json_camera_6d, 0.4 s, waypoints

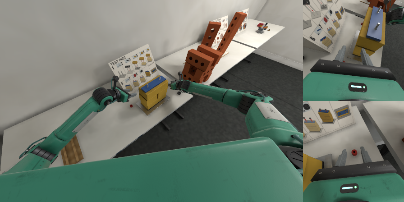R 164 -161 920, -45 -25 86, 85 -42 32, 45. L -132 -56 666, 50 -17 85, 79 49 -36, 49. Base. Camera 691, 0 -60 -80
{"right": {"position": [0.164, -0.161, 0.920], "rotation": [-0.282, -0.869, -0.406, 0.848, -0.424, 0.318], "gripper": 0.045}, "left": {"position": [-0.132, -0.056, 0.666], "rotation": [0.355, -0.854, -0.380, 0.792, 0.490, -0.363], "gripper": 0.049}, "base": [0.000, 0.000, 0.000]}

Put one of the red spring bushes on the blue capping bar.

{"right": {"position": [0.164, -0.161, 0.920], "rotation": [-0.284, -0.869, -0.406, 0.848, -0.425, 0.317], "gripper": 0.045}, "left": {"position": [-0.167, 0.012, 0.757], "rotation": [0.331, -0.864, -0.380, 0.821, 0.462, -0.336], "gripper": 0.049}, "base": [0.000, 0.000, 0.000]}
